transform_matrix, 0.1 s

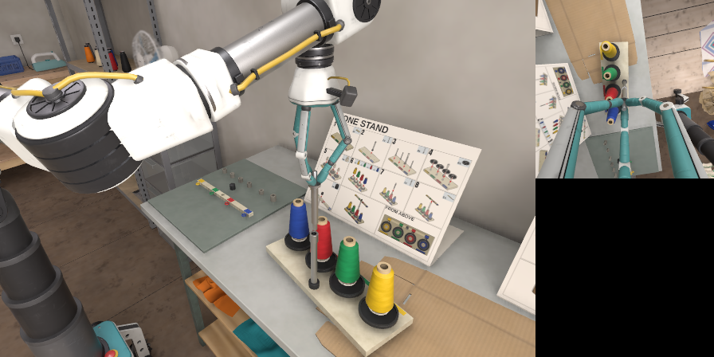R 488 -594 308, -1 -1 -100, -75 66 0, 5, tips 0 -10 199, 7 4 199, -9 4 199. Base. Camera 73 -961 630, 55 67 -50, 75 -66 -6
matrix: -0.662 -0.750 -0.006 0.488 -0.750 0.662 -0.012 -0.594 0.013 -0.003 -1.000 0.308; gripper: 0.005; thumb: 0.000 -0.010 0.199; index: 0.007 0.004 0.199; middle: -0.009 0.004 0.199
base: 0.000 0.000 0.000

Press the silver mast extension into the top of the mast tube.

matrix: -0.662 -0.750 -0.006 0.488 -0.750 0.662 -0.012 -0.594 0.013 -0.003 -1.000 0.306; gripper: 0.000; thumb: 0.000 -0.003 0.197; index: -0.001 -0.001 0.196; middle: 0.000 -0.002 0.195
